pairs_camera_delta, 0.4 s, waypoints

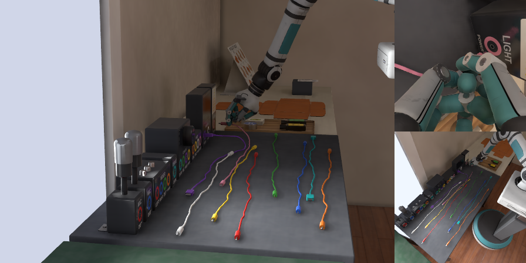R 131 -30 2353, -54 78 32, -3 -39 92, 13, tips 0 15 124, 8 -6 144, 4 10 144, 16 -11 103, 22 8 80. Base. Camera 519, 0 -98 -21

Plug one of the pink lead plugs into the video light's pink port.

position x=-1 y=+1 z=-4 rotation rx=-0.3 ry=-0.2 rz=-0.2 grip=+7 thumb thumb_x=+0 thumb_y=+13 thumb_z=-24 index index_x=-5 index_y=+8 index_z=-4 middle middle_x=+0 middle_y=-9 middle_z=-4 ring ring_x=-3 ring_y=-6 ring_z=-10 little little_x=-3 little_y=-2 little_z=+14 | base forward=+0 left=-2 turn_left=+0.0
